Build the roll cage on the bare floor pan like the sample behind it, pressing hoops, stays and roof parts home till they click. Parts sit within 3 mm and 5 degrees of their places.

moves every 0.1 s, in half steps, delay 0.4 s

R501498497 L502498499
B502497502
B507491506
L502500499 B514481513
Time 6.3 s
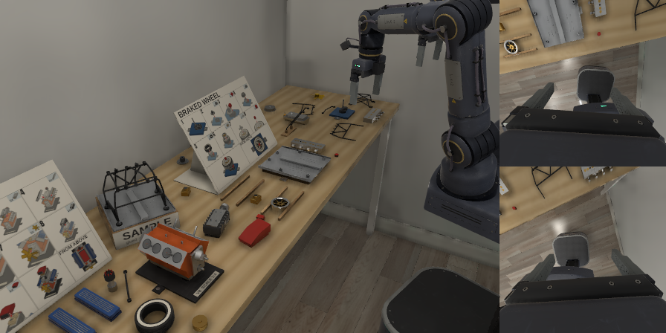C530 R657607617500600500576500564110e727543581 L585615553500600500576500565110e612542481

B521472519
R504502505 B528464525
B534458529
B538452534
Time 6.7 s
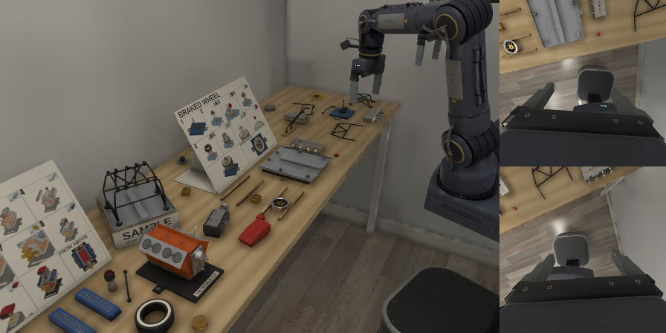C530 R656606618500600500576500565110e727543584 L585615554500600500575500566110e613542483

B541448537
B542447537
B542447537
B541448537
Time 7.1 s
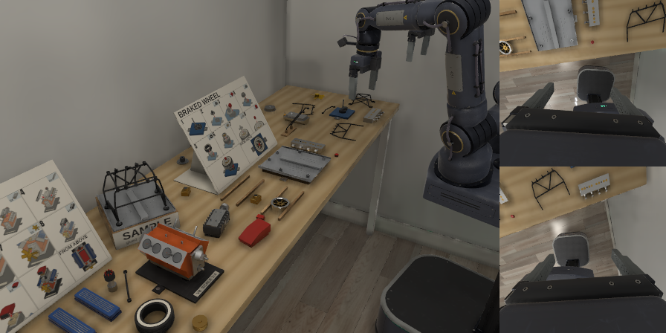C530 R652606636500600500571500571110e725543604 L586615566500600500570500571110e618542495

B537453533
B533458529
B528464525
B522472520
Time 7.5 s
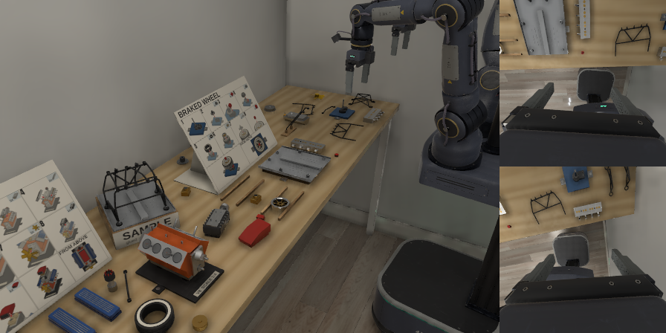C530 R643607660500600500562500578110e720543635 L585615583500600500562500579110e625542515

B515481514
B507490507
hold
hold
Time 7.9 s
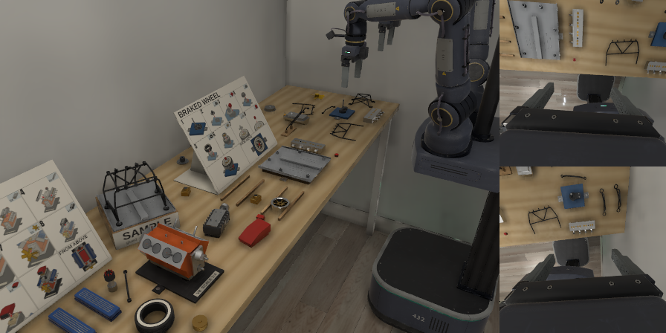C530 R635607677500600500556500583110e713543660 L583615596500600500555500583110e629542532

hold
hold
hold
hold
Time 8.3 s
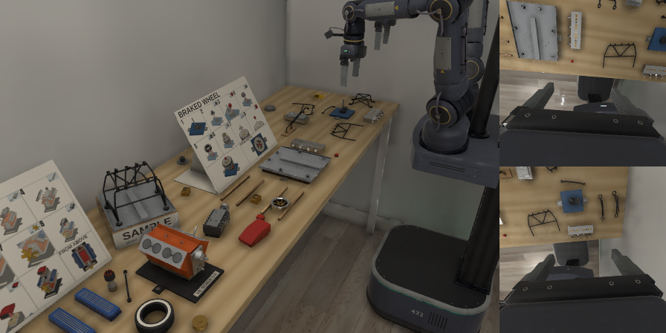C530 R633606680500600500554500584110e710543667 L583615598500600500554500584110e630542537

hold
R501522523501498497460 L505516522500512500468
R499548550503498497460 L508536546500524500500
R498568572506496493460 L511554567500540500500
R501574580509494490460 L514558574500552500500
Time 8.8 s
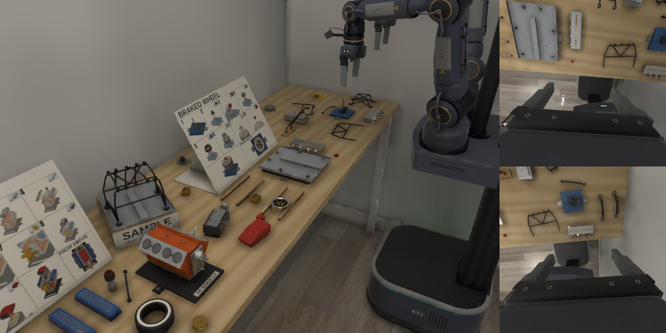C530 R633607680500600500554500584110e710543667 L583615598500600500554500584110e630542537

R501578584510492487460 L516562580500564500500
R501580586510492487460 L515564583503570501500
R501580584511492489460 L514564581503574501500
R500580582511490489462 L515564576501574502500
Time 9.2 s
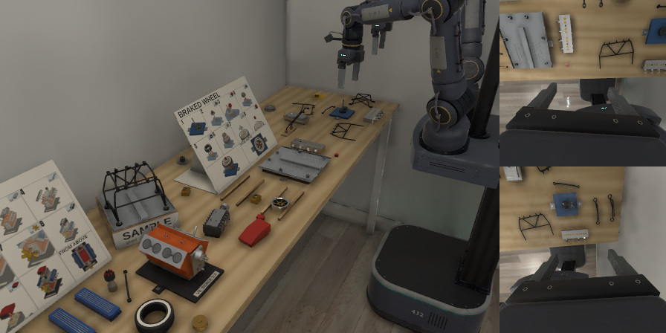C530 R632615689503600502553497585089e706544670 L584622606500600500567500575092e625543544

R499582576510490487500 L513566573501572502500
R500588572510492487500 L511572569502570499500
R500596558509494490500 L509580563502568499500
R501598543507494491500 L510586554500560500500
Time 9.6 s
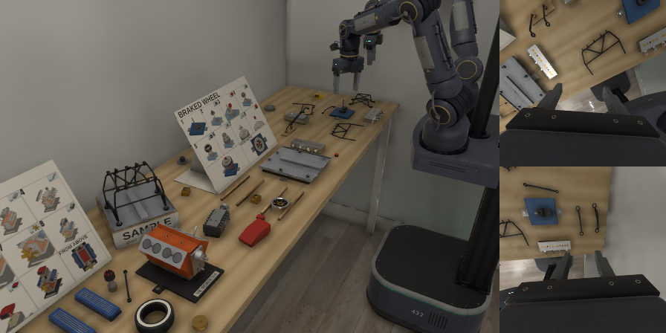C530 R632633708512599509547486587039e695549677 L587636624500600500594500533078e616547558

R502580525 L507588538501548502500
R504556509 L505584522503534501500
R504530500503500501500 L503564507503518501500
R504516498 L502544499
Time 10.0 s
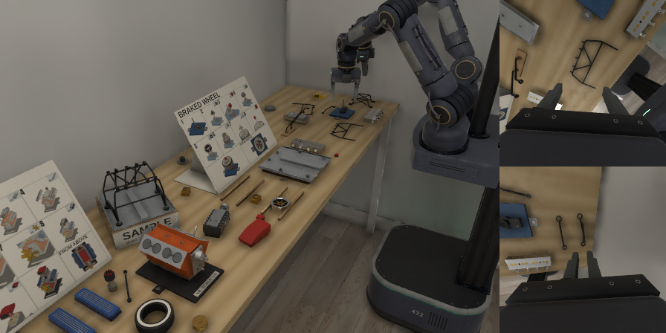C530 R632652723520597516540477589015e683557685 L589652639500600500598500482078e607555573

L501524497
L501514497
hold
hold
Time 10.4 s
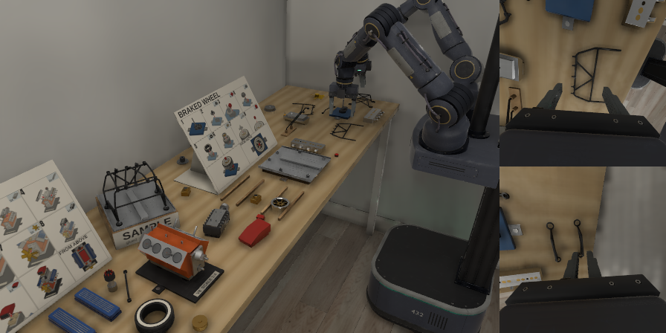C530 R633665727523596518538474589015e677563689 L590669645500600500590500456078e601564583

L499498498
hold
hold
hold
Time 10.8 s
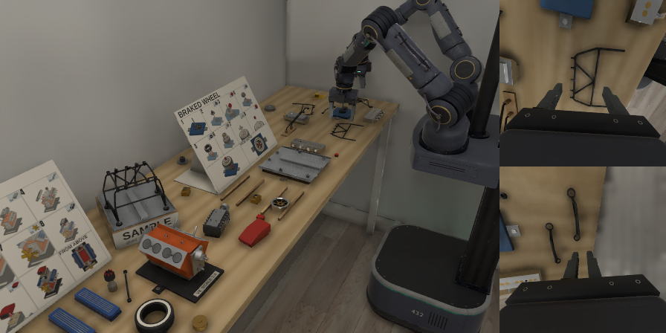C530 R633666727522596518538474589015e677563689 L590673645500600500590500456078e600565584

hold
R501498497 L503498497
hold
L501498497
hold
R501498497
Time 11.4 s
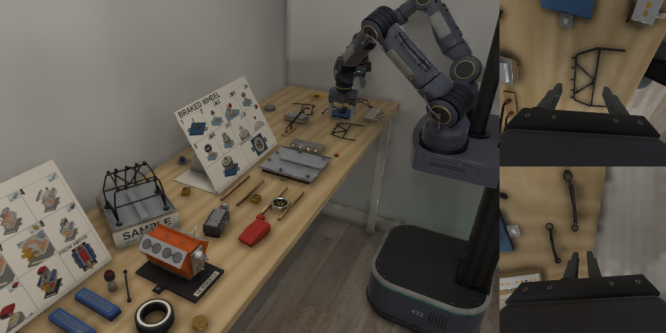C530 R633666727522596518538474589015e677563689 L590673645500600500590500456078e600565584

R494496500
R476496506
R453494513
R430492520500498500500
R421492524
R423498523
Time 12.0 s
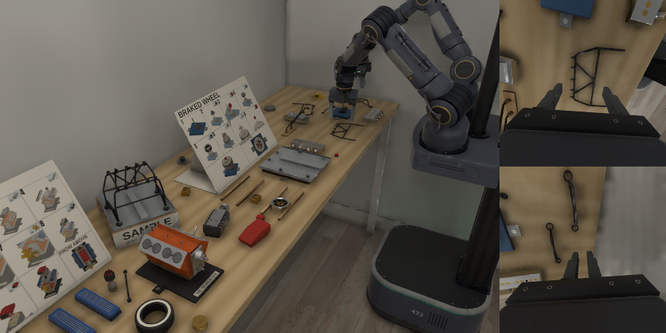C530 R632666727522596518538474589015e677563689 L590673645500600500590501456078e600565584

R446502516
R473506507
R494504500
hold
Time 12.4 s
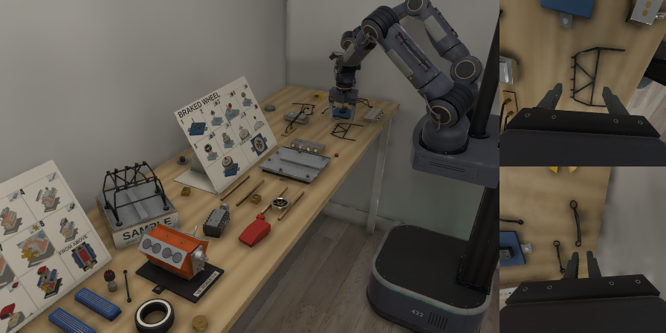C530 R619665731522596518537474589015e668570691 L590673645500600500590501457078e600565584

hold
R505520502 L501530497
R509540507 L501560497499500498500
R512544508502502499500 L502564499
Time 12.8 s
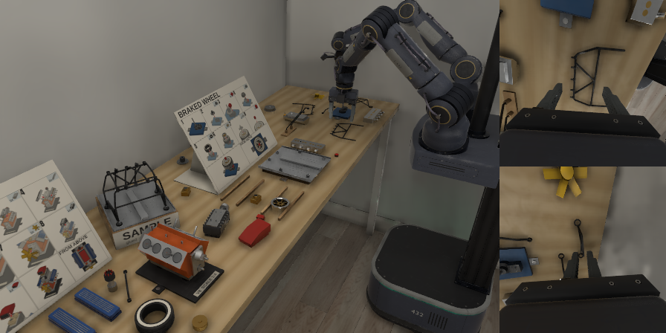C530 R612666733522596518537474589015e662576691 L590673645500600500590501456078e600565584

R509534507e497522514 L502546499
R510530504 L501524497
R508526503
R505514502
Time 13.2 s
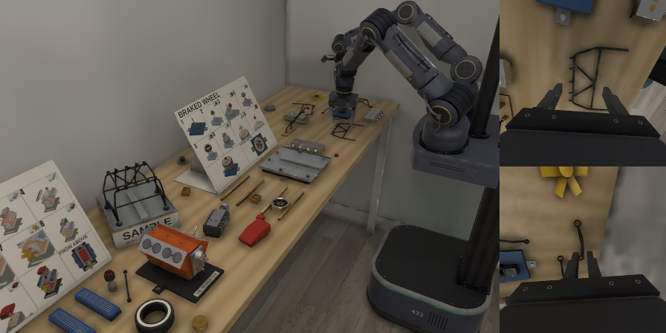C530 R612670734522596518537474589015e662577692 L590679645500600500590500457078e598568587

hold
hold
R501498497500500500485 L501498497500500500460
L501498497500500500460
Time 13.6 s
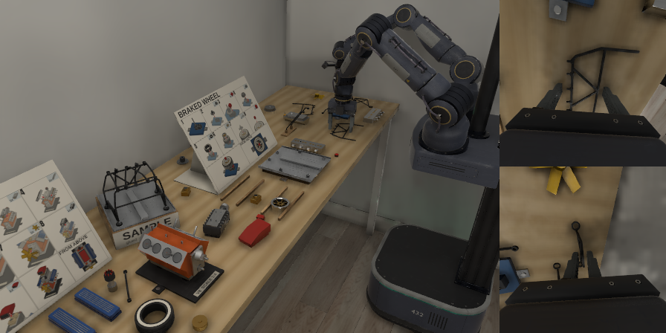C530 R614677736523596519538473589015e662581694 L590685645500600500590500456078e597572589

L502498499500500500460
hold
L502500499500500500460
L501500497500500500460
L501500497500500500490
L501500497500500500490
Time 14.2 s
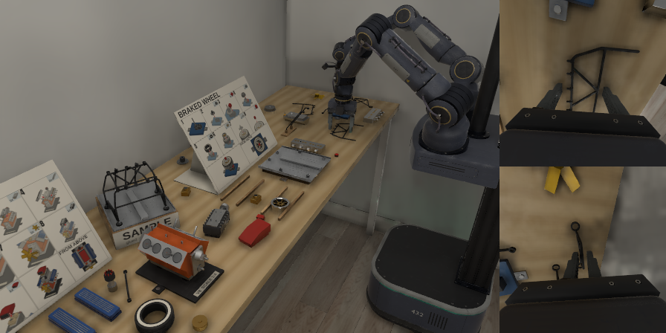C530 R614678736523596519538473589015e661581695 L590685645500600500590500456074e597572589

L501500497500500500490
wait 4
R498482494 L501482497
R494462492 L501462497
R494432492 L499434498
R499414492 L498416494
R504404479 L492404486
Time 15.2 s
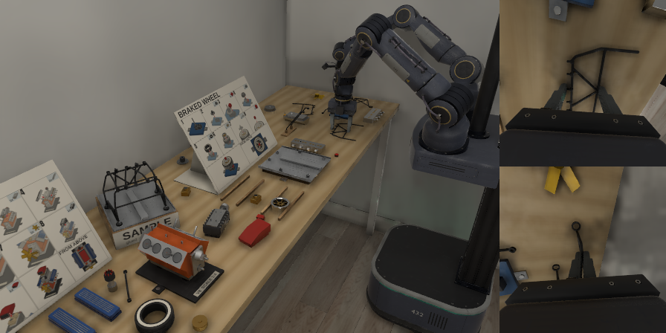C530 R614678736523596519538473589003e661581695 L590685645500600500590500456061e597572589

R511402463 L481400471
R518416440 L467416451
R523434421 L453434435
R525454405 L443456422
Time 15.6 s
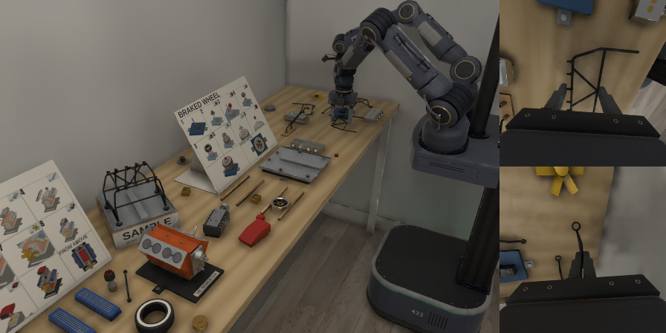C530 R613666735522596519538473589003e664575692 L590673644500600500590500457061e600566584

R526472402 L438472413
R523486421 L438488413
R516494444 L440496412
R509498470 L438498413
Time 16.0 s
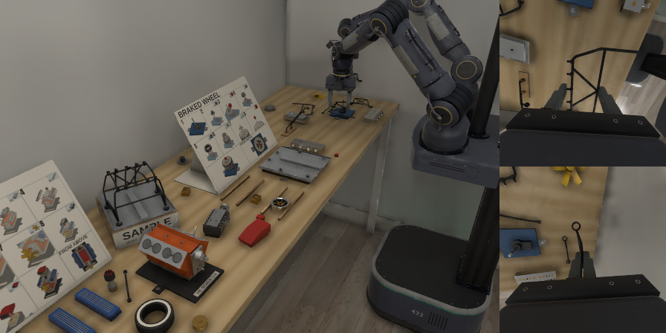C530 R616649723522596519538473589003e671563685 L583656636500600500590500456061e602557570

R504500488 L437498411
L437498411
L437498411
L438498413
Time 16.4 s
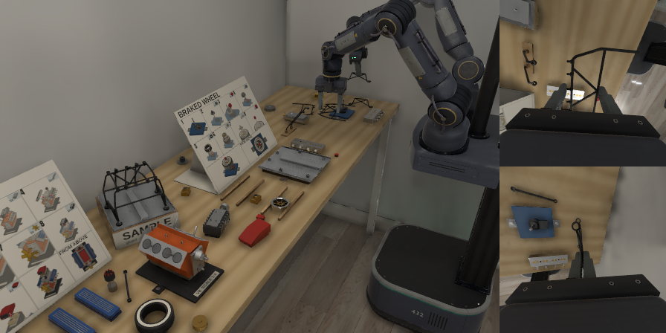C530 R621645707523595519538473589003e677555679 L570652617501600500590499456061e602555557

L437498411
L440498412
L438498413
L439498415
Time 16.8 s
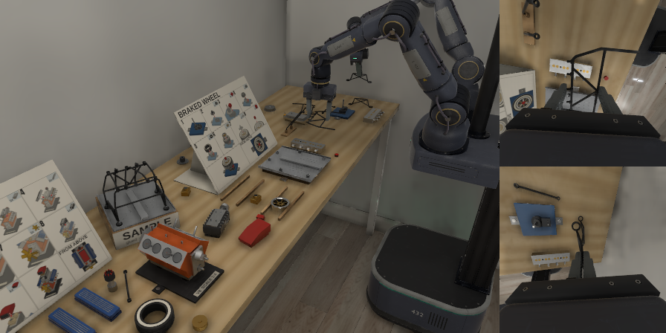C530 R621645705523596519538473589003e677555679 L556652599501600500590499456061e602555548

L441498416
L455498434
L467498453
L484498476
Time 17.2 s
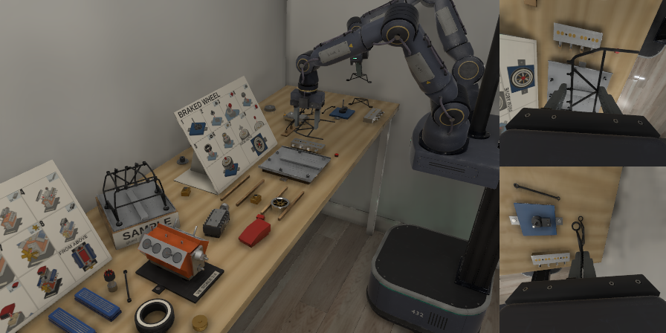C530 R621645705523596519538473589003e677555679 L542652580501600500590499456061e600557541

L497498493
hold
hold
hold
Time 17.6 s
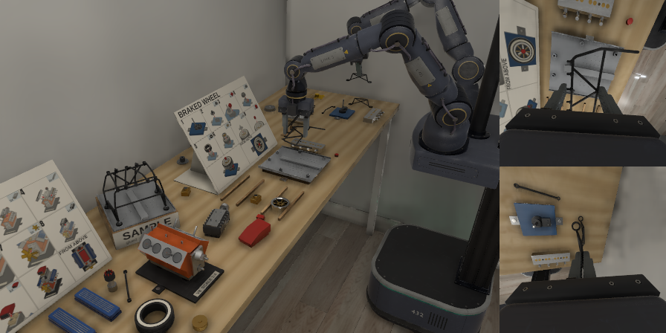C530 R621645705523596519538473589003e677555679 L532652566501600500590499456061e597561537

hold
R503500501 L503498503
R503500503
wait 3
B501502500
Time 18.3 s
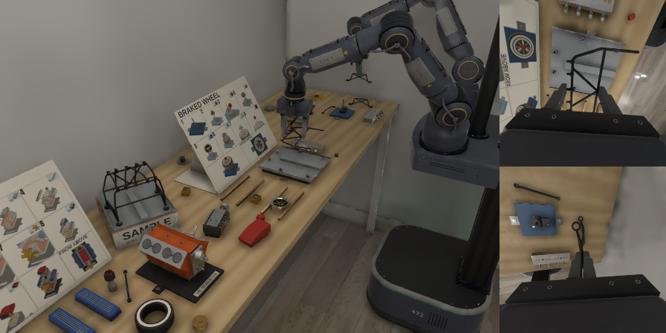C530 R621645705523596519538473589003e677555679 L531652565500600500590499457061e597561537

B504510500
B507520500
L498502496 B511531499
B515541499
B518549499
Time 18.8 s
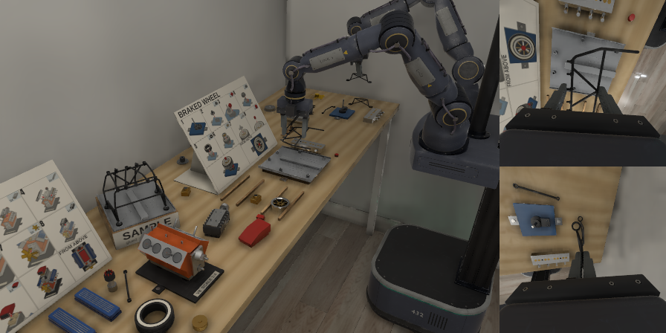C530 R621645706523596519538473589003e677555679 L531651565500600500590500456061e597561537

B520556500
B522560500
B523562499
B523563499
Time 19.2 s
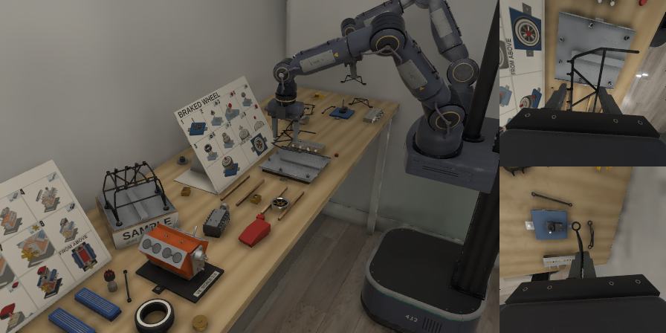C530 R611645698523596519538474589003e667555671 L521651558500600500590500456061e587561529

B522562499
B521560499
B520555499
B518548500
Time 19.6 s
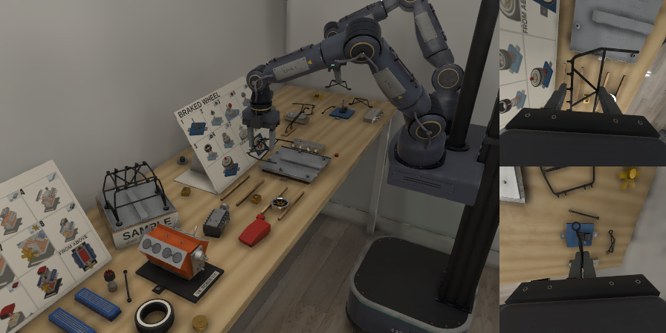C530 R590645682523595519538473589003e646555655 L499652541500600500590499456061e565561513

B514540500
B510529500
R507498501 B507518499
hold
